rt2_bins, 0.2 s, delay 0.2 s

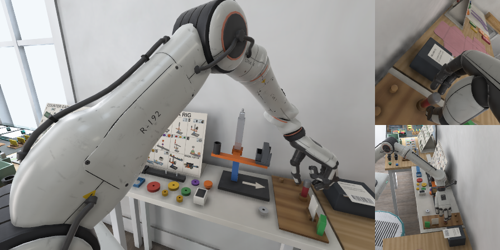R 766 -212 90, 0 0 -100, 36 -93 0, 37, tips 21 38 176, 34 96 179, 9 96 178, -14 57 94, -30 56 84. Camera 74 -211 481, 72 62 -31, 65 -76 1

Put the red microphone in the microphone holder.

0 128 128 128 128 128 128 205 128 130 128 128 126 128 128 126 128 128 128 128 128 128 128
